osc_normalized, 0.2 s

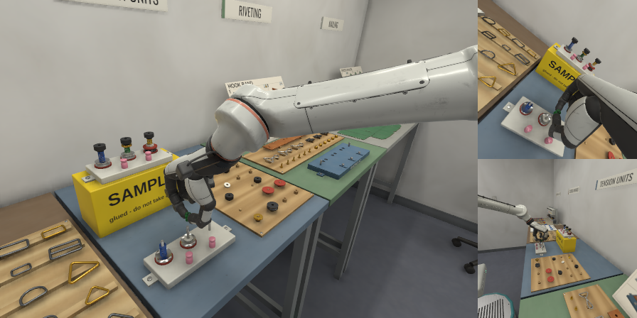R 653 -23 70, 0 -1 -100, 95 -30 1, 0, tips 25 50 154, 26 80 157, 9 63 92, -14 59 82, -31 59 74. Camera 369 363 441, 37 -83 -42, -90 -43 5

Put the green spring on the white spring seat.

[-0.007, 0.027, -0.001, 0.002, -0.002, 0.008, 1.00, 0.000, 0.000, 0.000, 0.000, 0.000, 0.000, 0.000, 0.000, 0.000, 0.000, 0.000, 0.000, 0.000, 0.000, 0.000]
